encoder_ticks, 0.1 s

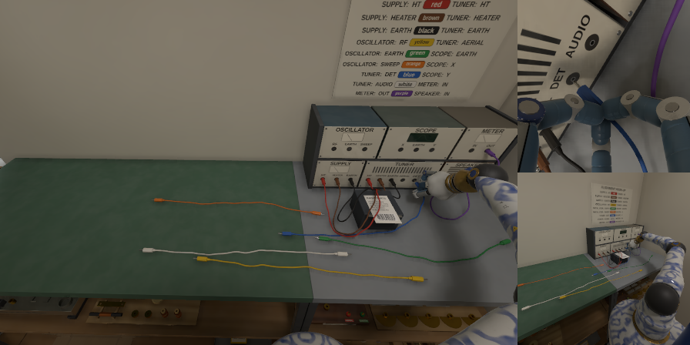R joints 75 73 79 63 122 -49 -19, 648 -415 48, 65 0 -76, -76 0 -65, 1, tips 0 -8 130, 8 1 134, -8 2 134. Torso joints 385. Base. Head 1 39. Camera 26 153 620, 78 2 -63, 2 -100 0
2899,2878,2947,2762,3434,1485,1836,1,0,-8,130,8,1,134,-8,2,134,385,0,0,2048,2061,2491

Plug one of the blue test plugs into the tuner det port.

2889,2880,2944,2751,3433,1485,1838,10,0,3,122,-15,-9,112,16,-9,112,385,0,0,2048,2061,2492
